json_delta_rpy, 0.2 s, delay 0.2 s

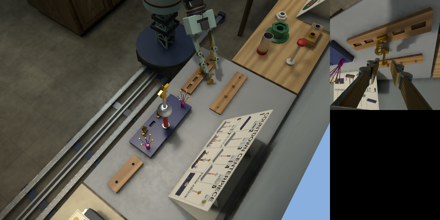R 647 -462 100, 60 -33 -73, 48 88 0, 38. Base. Camera 980 -1179 1077, -32 36 -87, 79 61 -4

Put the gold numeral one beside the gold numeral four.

{"arm": {"position": {"x": 4.6, "y": -2.5, "z": -5.3}}}
